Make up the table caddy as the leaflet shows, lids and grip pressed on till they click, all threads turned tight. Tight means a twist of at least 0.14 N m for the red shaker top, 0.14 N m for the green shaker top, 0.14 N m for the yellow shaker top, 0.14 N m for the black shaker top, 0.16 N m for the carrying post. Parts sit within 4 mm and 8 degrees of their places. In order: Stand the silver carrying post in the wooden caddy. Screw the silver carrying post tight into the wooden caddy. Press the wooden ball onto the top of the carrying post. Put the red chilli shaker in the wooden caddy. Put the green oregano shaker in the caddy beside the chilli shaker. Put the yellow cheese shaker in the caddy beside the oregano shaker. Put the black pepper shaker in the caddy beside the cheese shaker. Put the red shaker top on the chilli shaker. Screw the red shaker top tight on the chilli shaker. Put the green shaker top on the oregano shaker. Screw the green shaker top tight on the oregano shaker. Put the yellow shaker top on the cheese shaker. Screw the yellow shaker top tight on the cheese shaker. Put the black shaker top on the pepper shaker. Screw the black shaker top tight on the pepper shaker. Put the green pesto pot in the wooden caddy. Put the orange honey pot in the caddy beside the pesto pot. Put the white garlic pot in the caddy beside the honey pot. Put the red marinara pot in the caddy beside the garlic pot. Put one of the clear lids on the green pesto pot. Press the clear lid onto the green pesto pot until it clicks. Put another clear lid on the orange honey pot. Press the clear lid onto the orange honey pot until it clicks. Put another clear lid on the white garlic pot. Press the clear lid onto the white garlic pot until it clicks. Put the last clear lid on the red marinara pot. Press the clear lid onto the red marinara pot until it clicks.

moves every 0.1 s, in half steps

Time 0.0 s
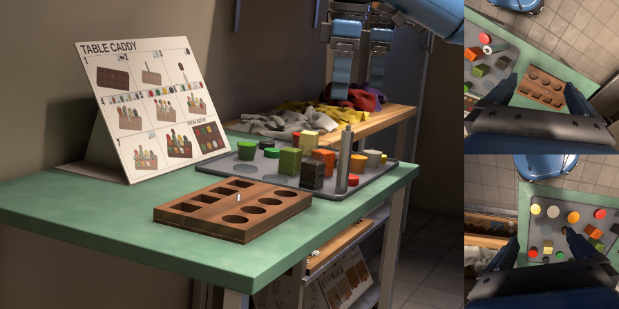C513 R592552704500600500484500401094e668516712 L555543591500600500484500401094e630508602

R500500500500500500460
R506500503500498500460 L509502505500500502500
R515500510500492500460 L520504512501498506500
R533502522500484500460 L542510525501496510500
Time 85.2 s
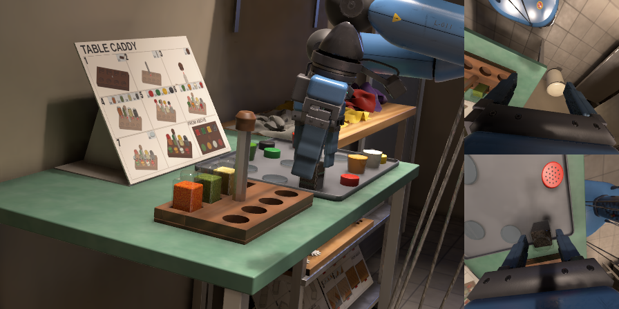C513 R551586632500600501584500446057e625517603 L534559514483598503480500402094e622507496

R502514499
hold
hold
hold
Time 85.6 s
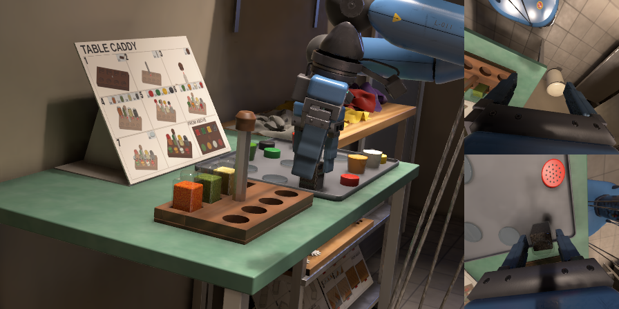C513 R552588632500600500584500446057e625517603 L534559514483598503480500402094e622507496

R500500500500500500482
hold
hold
hold
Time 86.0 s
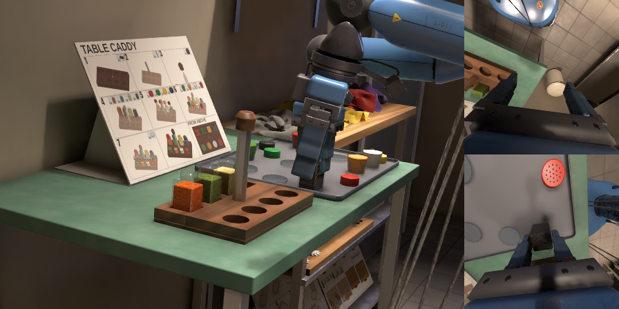C513 R551588632500600500584500446042e625517603 L534559514483598503480500402094e622507496

R500498500500500500495
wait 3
R499486498
R495472497
R479456486500502500500
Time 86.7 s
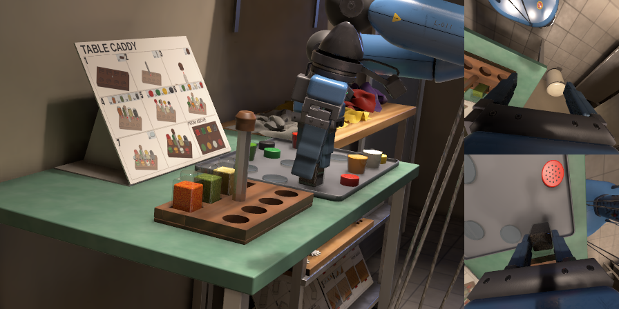C513 R551585631500600500584500446042e625517603 L534559514483598503480500402094e622507496

R459444469502504499500
R434446453501506498500
R411456441499506498500
R400474440500500500500
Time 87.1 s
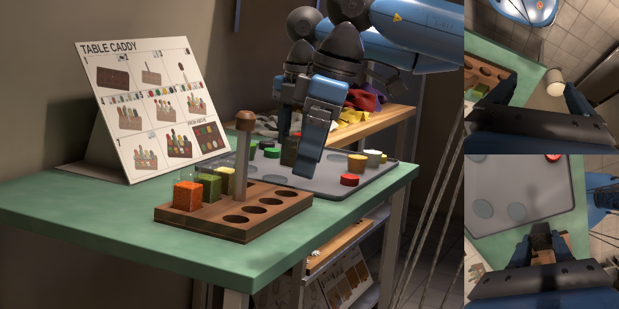C513 R540575624501600502582500443042e615517607 L534559514483598503480500402094e622507496

R398492447500492500500
R409516461498486501500
R426532476497482503500
R457534490497486503500
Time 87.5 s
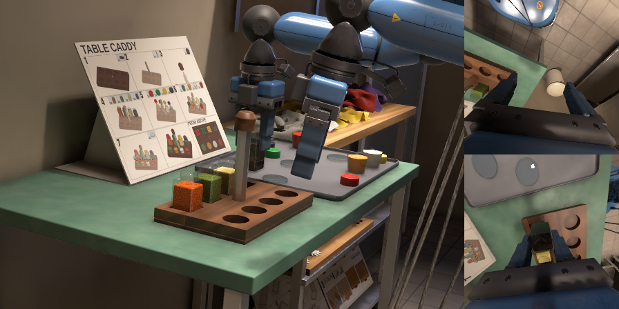C513 R517576613501600501587500451042e597516608 L534559514483598503480500402094e622507496

R484528496
R498516501
hold
R500500500
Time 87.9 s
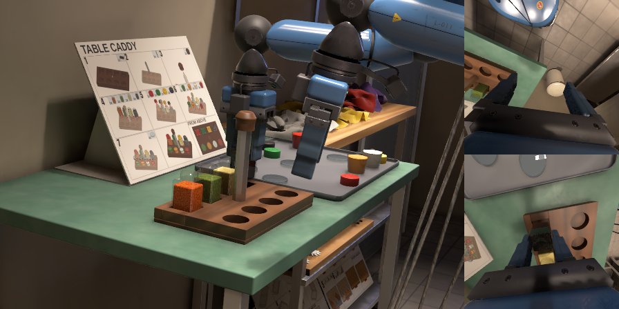C513 R515580612500600500588500453042e595515608 L534559514483598503480500402094e622507496

hold
hold
hold
hold
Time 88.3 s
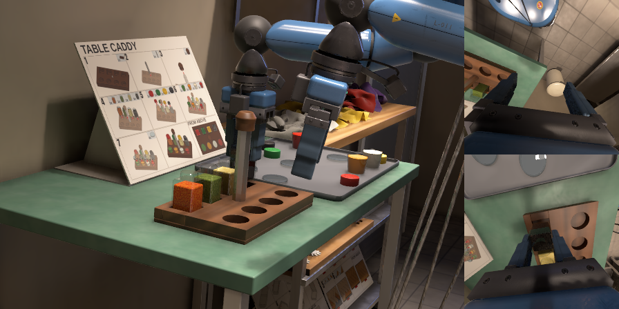C513 R515580612500600500588500453042e595515608 L534559514483598503480500402094e622507496

hold
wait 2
R502500501500498500500
R502504501
R502508499
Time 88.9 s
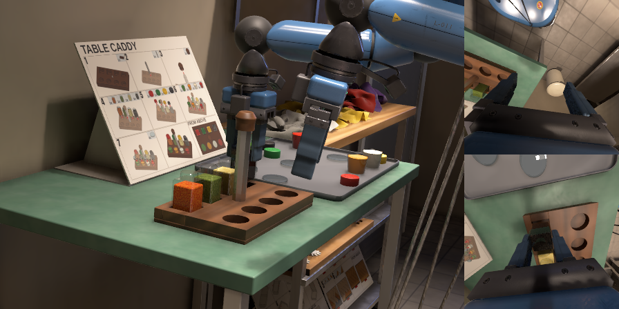C513 R515581612500600500589500454042e595515608 L534559514483598503480500402094e622507496

R500510500
R500510500
R500510500
R500508500
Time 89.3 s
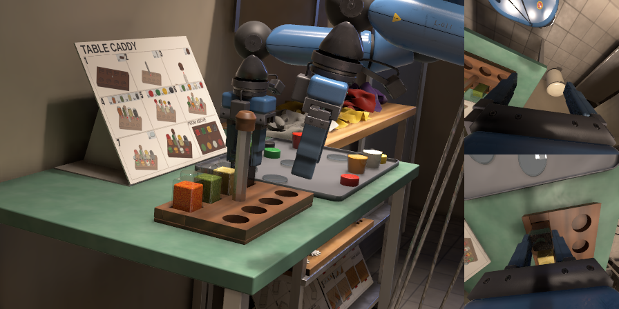C513 R515583612500600500589500454042e595515608 L534559514483598503480500402094e622507496

R500508500
R502510499
R502510499
R500510500
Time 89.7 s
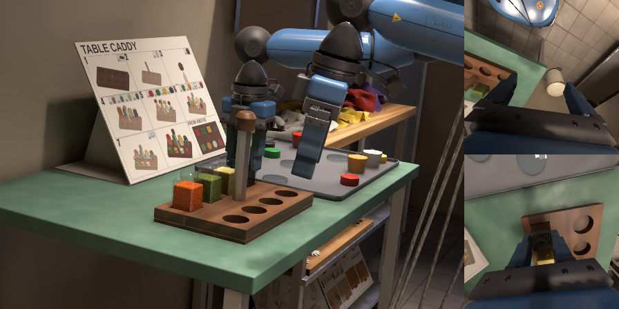C513 R516586612500600500589500454042e595515608 L534559514483598503480500402094e622507496

R500508500500500500510
R500504500500500500508
hold
hold
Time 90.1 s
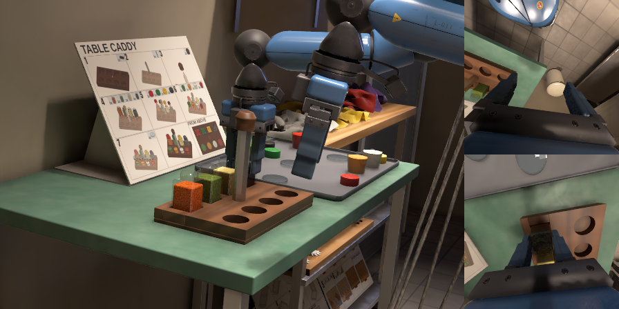C513 R516587612500600500589500454046e594515608 L534559514483598503480500402094e622507496

hold
hold
hold
hold
R500486500
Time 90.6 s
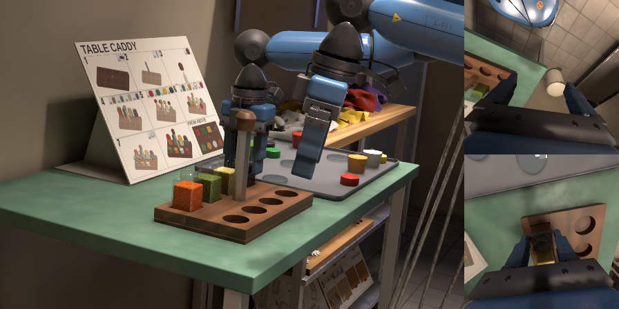C513 R515586612500600500589500454050e594515608 L534559514483598503480500402094e622507496

R502470499
R505448503500504500500
R513434509502510499505
R532444524501528498500
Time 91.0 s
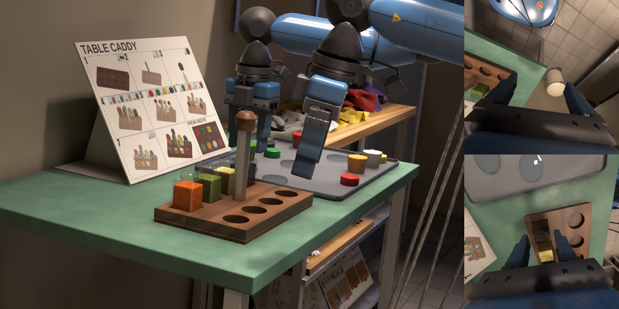C513 R517575614500600501585501448050e597516608 L534559514483598503480500402094e622507496

R554468540503548497500
R570496552505560494500
R580516557505566494500
R584526558505568494500
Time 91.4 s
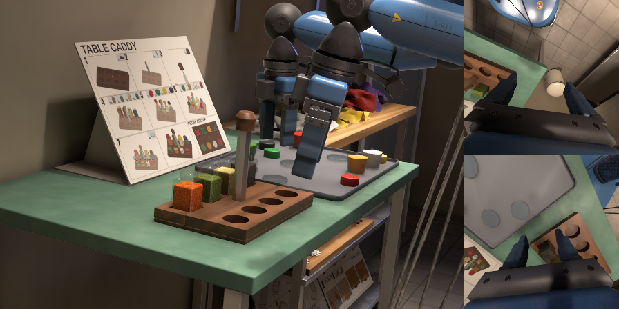C513 R534575625504600503553500415055e608517608 L534559514483598503480500402094e622507496

R584528558502568493500
R586528557502566493500
R588530555503566495500
R590532554503564495500
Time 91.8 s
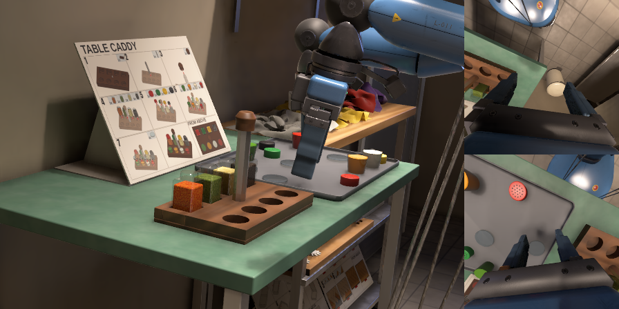C513 R553581638509600500503500400055e619517605 L534559514483598503480500402094e622507496

R590534554501562496500
R583532548501556496500
R572530539501546496500
R548524527501530498500
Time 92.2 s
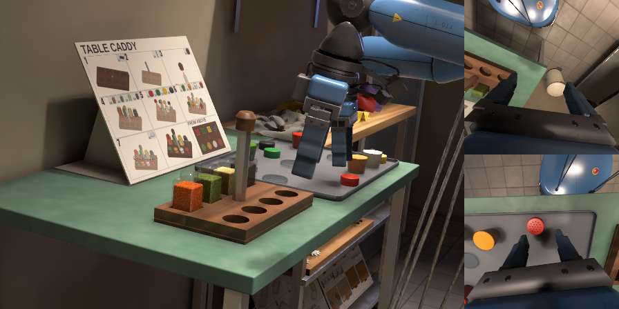C513 R569587647511599496467500406055e624517600 L534559514483598503480500402094e622507496

R527518515499516498500
R511510507
hold
R500500500
hold
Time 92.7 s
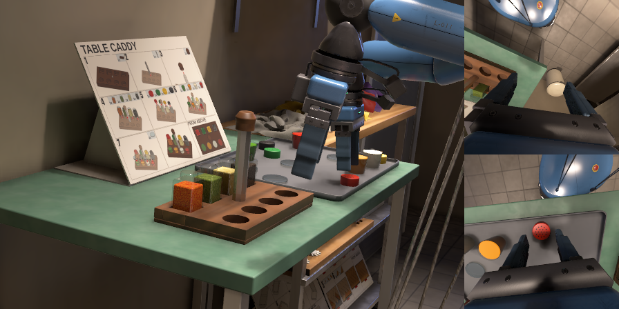C513 R572590649511599495460500408055e624517599 L534559514483598503480500402094e622507496

hold
hold
R500514500
R500528500
R500532500
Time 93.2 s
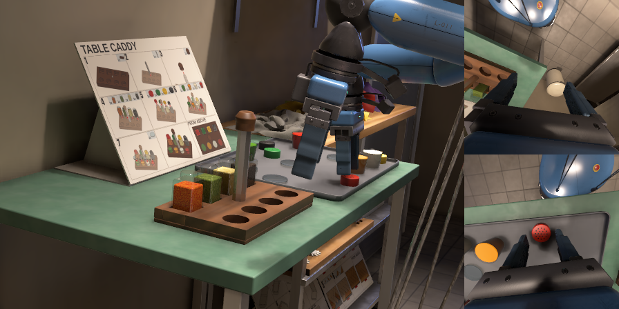C513 R572593649511599495461500408055e623517599 L534559514483598503480500402094e622507496

R500530500
R500518500
R500504500502500501500
hold
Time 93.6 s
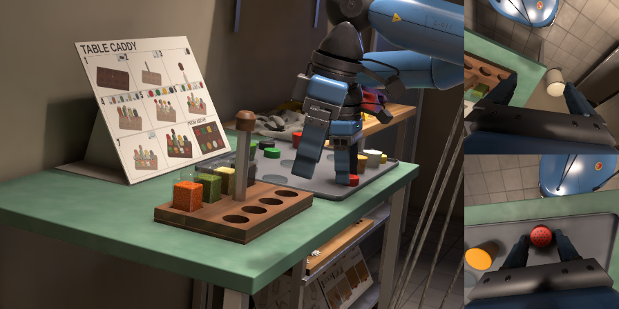C513 R572597649511599495461500408055e623517600 L534559514483598503480500402094e622507496

hold
R500500500500500500480
hold
hold
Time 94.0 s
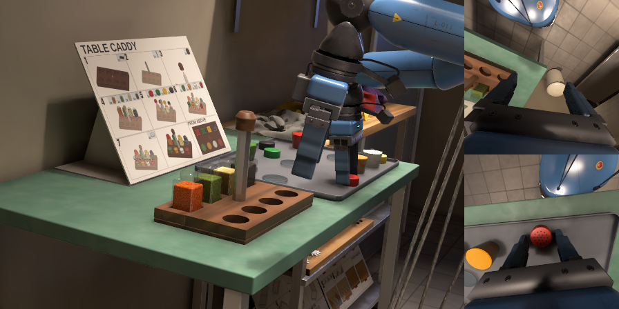C513 R572597649511599496461500408048e623517600 L534559514483598503480500402094e622507496

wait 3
R500500500500500500494
hold
hold
R499486498
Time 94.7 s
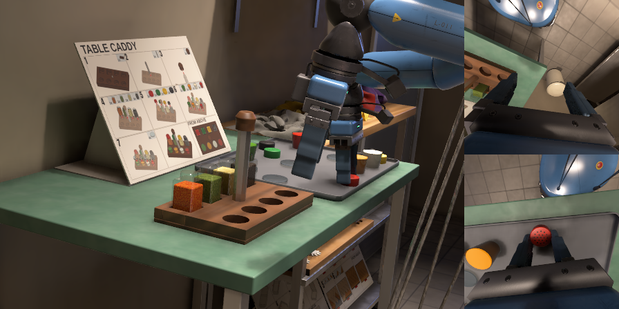C513 R572597649511599496461500408039e623517600 L534559514483598503480500402094e622507496

R495468497500496500500
R475450487499480498500
R453438475499460496500
R433436464499442496500
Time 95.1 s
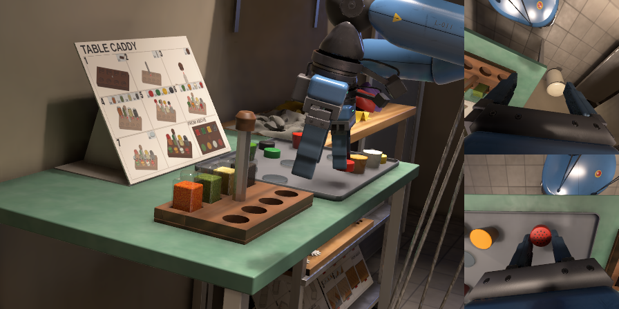C513 R567587646513599498476501403039e623517601 L534559514483598503480500402094e622507496

R418440458499432496500
R413442455499430496500
R413442453499430496500
R414442451499428496500
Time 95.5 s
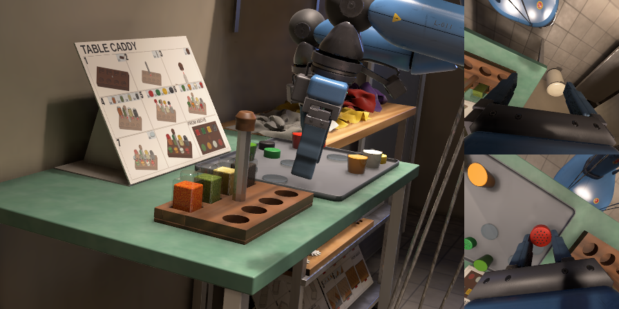C513 R548574636515599506528501404039e615517607 L534559514483598503480500402094e622507496

R416444450499428498500
R419448445499428498500
R422450442499426498500
R423452440500426500500
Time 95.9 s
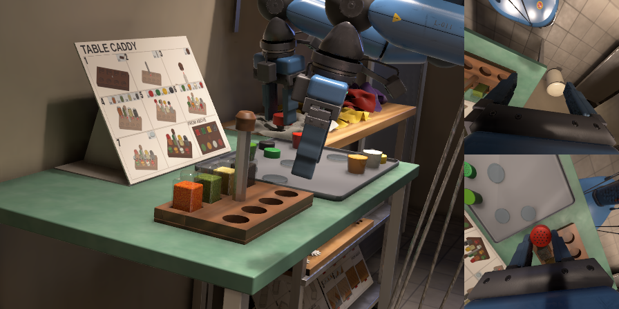C513 R530562624512598514576500435039e602516608 L534559514483598503480500402094e622507496

R426454435500428500500
R429458430500428500500
R431462425500426500500
R434466422498426501500
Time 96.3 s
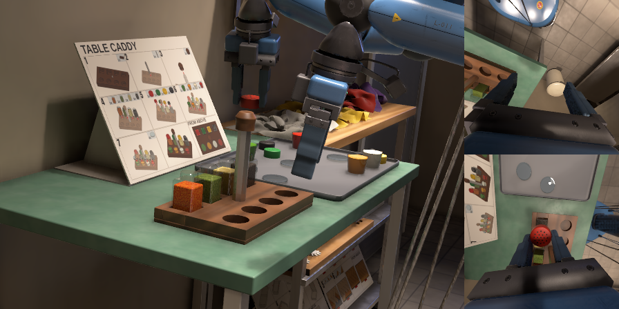C513 R516554610504598518598500478039e590514604 L534559514483598503480500402094e622507496

R439470416498426501500
R444476411496426499500
R448480405496428499500
R455490399496428499500
